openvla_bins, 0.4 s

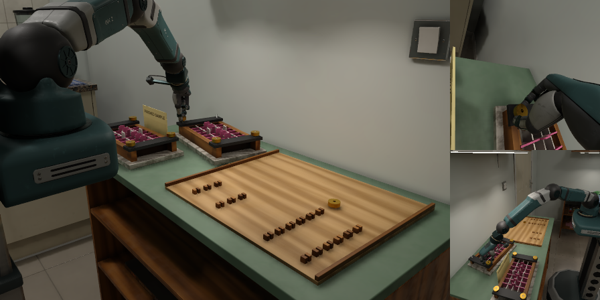R -153 -119 1405, 0 94 33, 21 -32 92, 11, tips 15 29 124, 15 65 125, 7 45 63. Base. Camera 1254, -1 -94 -33

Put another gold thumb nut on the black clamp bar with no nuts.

127 131 129 128 128 128 0 128 128 128 128 128 128 128 128 128 128 128 128
